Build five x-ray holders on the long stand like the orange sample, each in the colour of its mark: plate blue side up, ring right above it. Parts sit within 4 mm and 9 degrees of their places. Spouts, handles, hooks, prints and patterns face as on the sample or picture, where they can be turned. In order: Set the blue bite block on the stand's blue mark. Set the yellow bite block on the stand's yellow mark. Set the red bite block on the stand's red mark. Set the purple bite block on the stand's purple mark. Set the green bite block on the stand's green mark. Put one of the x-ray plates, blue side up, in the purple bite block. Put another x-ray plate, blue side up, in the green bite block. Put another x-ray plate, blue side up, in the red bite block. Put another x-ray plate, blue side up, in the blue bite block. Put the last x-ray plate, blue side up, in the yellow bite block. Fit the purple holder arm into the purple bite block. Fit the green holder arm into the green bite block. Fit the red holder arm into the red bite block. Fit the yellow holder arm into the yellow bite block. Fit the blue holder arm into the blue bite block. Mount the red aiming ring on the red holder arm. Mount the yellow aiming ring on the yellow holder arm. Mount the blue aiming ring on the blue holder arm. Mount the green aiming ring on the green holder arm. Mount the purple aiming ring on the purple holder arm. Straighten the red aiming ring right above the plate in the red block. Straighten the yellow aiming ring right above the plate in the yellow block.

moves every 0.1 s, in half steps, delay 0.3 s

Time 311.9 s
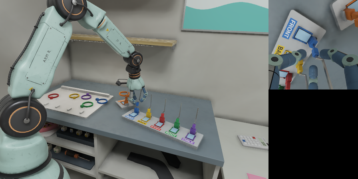C521 R511600465511596525552473581030t500477647i520511646m480512646e448491403

hold
R500500500
hold
Rt500504500i495497501m505497501
Ri492496498m508495498
Ri491495497m509495497
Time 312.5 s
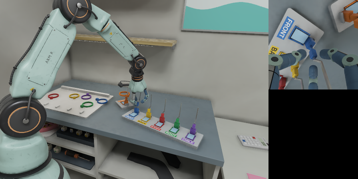C521 R512602467507595529549472582030t500477647i520511646m480512646e451493404

Ri490495496m510494496
Ri491495496m509495496
Ri492495497m508495497
Ri491495496m509496496
Ri491496495
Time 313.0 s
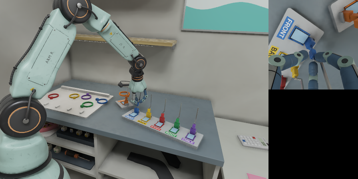C521 R512602467507595529549472582011t500481647i509505644m491505644e451493404

Rm508499496
Rm507500497
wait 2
R498502504495504496500
R495500510493510493500
R495502515491512494500
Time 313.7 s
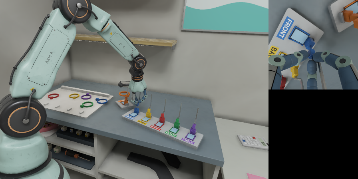C521 R512602467507595529549471582008t500481647i509503644m492502643e451493404

R498502511492510495500
R498504508495506496500
R499506506498504497500
hold
hold
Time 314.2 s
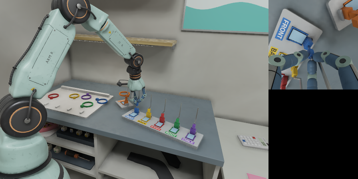C521 R511602469514597522554474580008t500481647i509503644m493501643e450494406

hold
R499508498498504501500
R499514498498506501500
R498518501500504500500
R499520498
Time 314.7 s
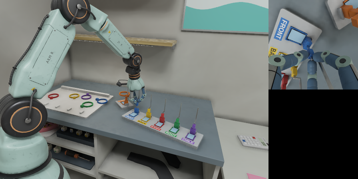C521 R511603469515597521555474579008t500481647i509503644m493502642e449494407

hold
R499514498
hold
hold
R496516498499504503500m504500498
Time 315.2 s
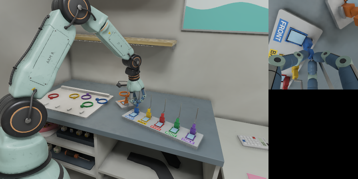C521 R511604469516596521557473578008t500481647i509503644m493502642e450494407

R496522498499508503500
R497526499
R497526499498502501500
R499522498
R499520498
